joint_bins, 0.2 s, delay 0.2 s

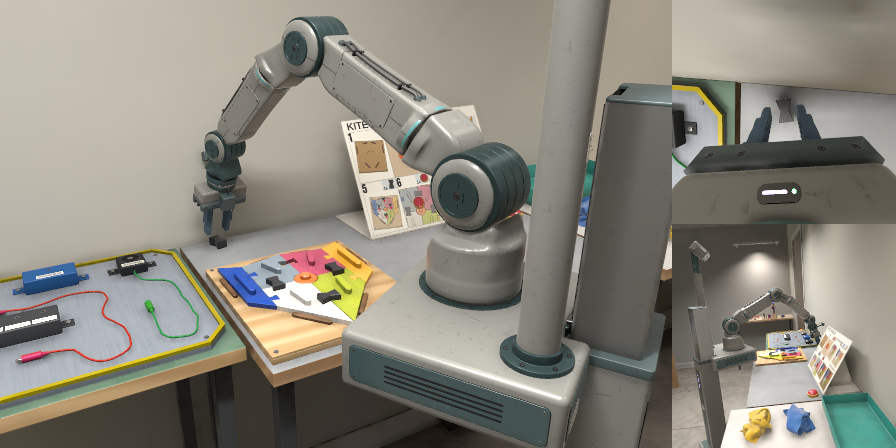R joints 12 56 1 78 -7 28 15, 732 -145 51, 31 -10 -95, -35 -94 -2, 36. Torso joints 597. Base. Camera -198 815 569, 49 -79 -37, -85 -52 -1

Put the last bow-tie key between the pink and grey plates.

128 128 128 128 128 128 128 83 128 128 128 128
